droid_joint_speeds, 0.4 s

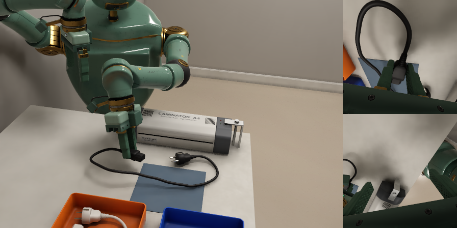R joints 152 24 -100 87 -97 123 -94, 538 -100 216, 0 0 -100, -91 -41 0, 110. L joints 109 -2 -63 50 96 -128 -33, 734 46 59, 30 14 -94, -82 54 -18, 24. Torso joints 103. Camera 1531 26 639, -86 14 -50, 13 99 6

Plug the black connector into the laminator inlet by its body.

[0.00, 0.00, 0.00, 0.00, 0.00, 0.00, 0.00, 0.00, 0.07, -0.10, -0.09, -0.18, 0.36, -0.28, 1.51, 1.00, 0.000]
